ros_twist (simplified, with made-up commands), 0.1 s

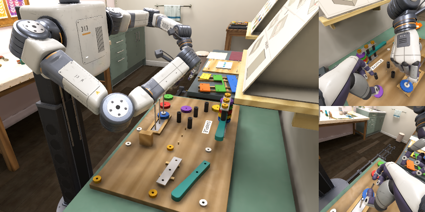R 367 102 160, -39 -13 -91, -33 94 1, 14, tips 17 26 106, 17 68 107, 6 44 74, -10 40 66, -22 40 58. L 438 231 193, -15 -39 -91, -93 38 0, 18, tips 15 -23 124, 15 -69 126, 6 -43 75, -10 -40 66, -21 -39 60. Base. Camera 687 -747 567, -32 83 -46, 93 36 -1

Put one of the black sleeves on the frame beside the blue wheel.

right_twist: {linear: {x: -0.018, y: -0.151, z: 0.031}, angular: {x: -0.01, y: -0.03, z: -0.56}}
right_gripper: {position: 0.014}
right_thumb: {thumb_x: 0.000, thumb_y: 0.000, thumb_z: 0.000}
right_index: {index_x: 0.000, index_y: 0.000, index_z: 0.000}
right_middle: {middle_x: 0.000, middle_y: 0.000, middle_z: 0.000}
right_ring: {ring_x: 0.000, ring_y: 0.000, ring_z: 0.000}
right_little: {little_x: -0.010, little_y: 0.001, little_z: -0.008}
left_twist: {linear: {x: 0.020, y: -0.172, z: -0.152}, angular: {x: 0.00, y: 0.00, z: -0.60}}
left_gripper: {position: 0.018}
left_thumb: {thumb_x: 0.000, thumb_y: 0.000, thumb_z: 0.000}
left_index: {index_x: 0.000, index_y: 0.000, index_z: 0.000}
left_middle: {middle_x: 0.000, middle_y: 0.000, middle_z: 0.000}
left_ring: {ring_x: 0.000, ring_y: 0.000, ring_z: 0.000}
left_little: {little_x: 0.000, little_y: 0.000, little_z: 0.000}
cmd_vel: {linear: {x: 0.000, y: 0.000}, angular: {z: 0.00}}
